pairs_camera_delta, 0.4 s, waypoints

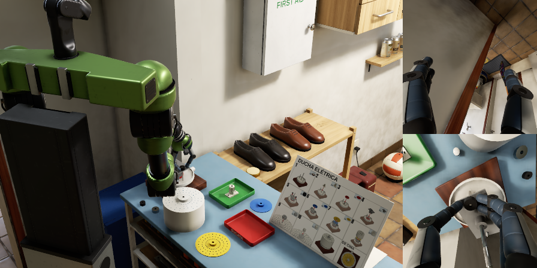R -83 139 2055, 0 87 49, -93 18 -32, 25, tips 0 -22 145, 12 20 146, -12 21 147. L -836 -44 2184, -20 56 81, -37 72 -59, 126, tips 0 75 145, 12 -74 147, -12 -74 147. Base. Camera 2129, -2 -87 -49

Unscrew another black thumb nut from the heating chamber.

R: position x=+0 y=+0 z=-1 rotation rx=+0.4 ry=+23.6 rz=+12.2 grip=-5 thumb thumb_x=+0 thumb_y=+0 thumb_z=+0 index index_x=+0 index_y=+0 index_z=+0 middle middle_x=+0 middle_y=-3 middle_z=+0 | L: position x=+0 y=+0 z=+0 rotation rx=+0.1 ry=+0.0 rz=+0.0 | base forward=+0 left=+1 turn_left=+0.0
